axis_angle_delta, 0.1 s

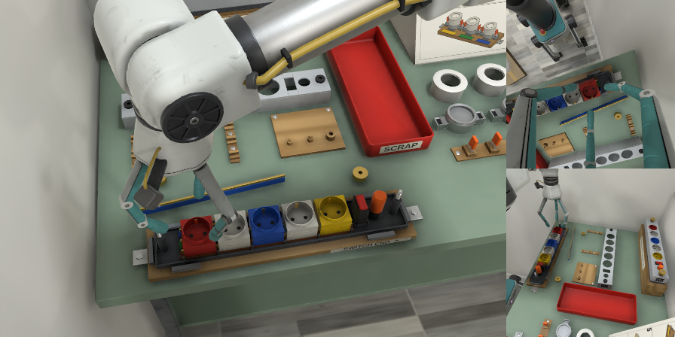R 467 137 95, 1 0 -100, 82 57 1, 63, tips 0 -39 199, 33 19 199, -33 19 199. Camera 125 138 645, 58 -14 -80, -27 -96 -2

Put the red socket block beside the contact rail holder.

position: 0.0 -0.1 -2.8; gripper: 5.3; thumb: 0.0 0.7 0.0; index: -0.8 -0.5 -0.1; middle: 0.8 -0.4 -0.1
